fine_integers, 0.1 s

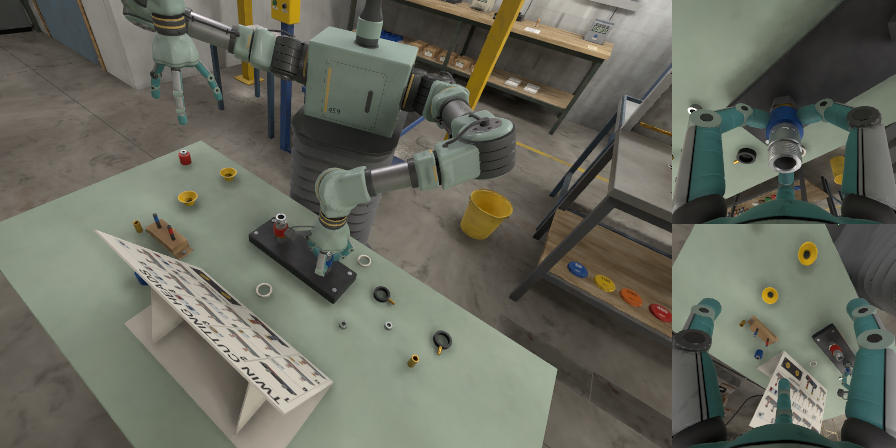R 346 -351 310, 0 0 -100, 0 100 0, 142, tips 0 -82 147, 71 41 147, -71 41 147. L 479 73 60, 0 -1 -100, -49 -87 1, 32, tips 0 24 132, 17 -15 132, -23 -9 132. Base. Camera 955 161 685, -70 -11 -71, -29 95 13
34555,-35057,30980,14,31411,-40,14210,0,-8183,14668,7072,4081,14673,-7071,4081,14674,47911,7316,6013,30321,-7908,-42,3155,0,2417,13198,1711,-1535,13158,-2260,-859,13162,0,0,0

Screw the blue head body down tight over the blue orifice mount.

34513,-35048,30995,13,31401,-25,14210,0,-8180,14669,7068,4079,14675,-7068,4079,14675,47807,7307,6100,28804,-12446,46,1667,0,971,12299,311,465,11758,74,-216,11674,-16,-13,-1
